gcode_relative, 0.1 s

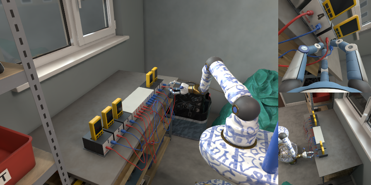R 563 -444 810, 99 3 -14, 9 -87 49, 19, tips 0 -11 146, 23 13 147, -14 8 147. Base. Camera 133 868 1501, 42 -78 -47, -89 -46 -4

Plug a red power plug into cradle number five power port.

G91 G1 X0.8 Y-1.7 Z-1.0 A0.0 B0.0 C0.0 S21.9
M100 (thumb) 0.0 -1.1 0.0
